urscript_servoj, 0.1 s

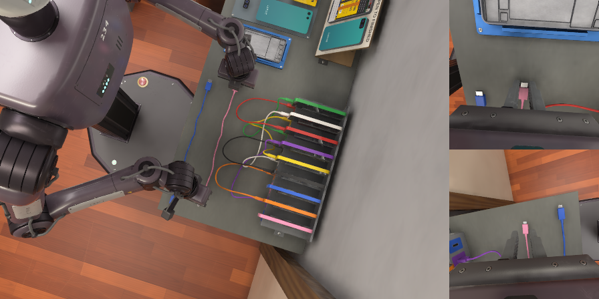R joints -17 27 -33 112 28 -80 108, 348 -207 60, 20 -20 -96, -97 7 -22, 21. L joints -12 8 -7 97 -45 -81 142, 352 169 13, 0 0 -100, 100 -2 0, 16. Torso joints 899. Base. Camera 429 -171 1334, -4 10 -99, 95 31 0
servoj([-0.2901, 0.4749, -0.5774, 1.9601, 0.4928, -1.4019, 1.8877]) # right
rq_move(207) # right
servoj([-0.2117, 0.1401, -0.1231, 1.6906, -0.7824, -1.4162, 2.4794]) # left
rq_move(218) # left
set_torso([0.899])
set_base([0.000, 0.000, 0.0000])

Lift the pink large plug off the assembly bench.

servoj([-0.2161, 0.1377, -0.1182, 1.7001, -0.7850, -1.4165, 2.4778]) # left
rq_move(255) # left
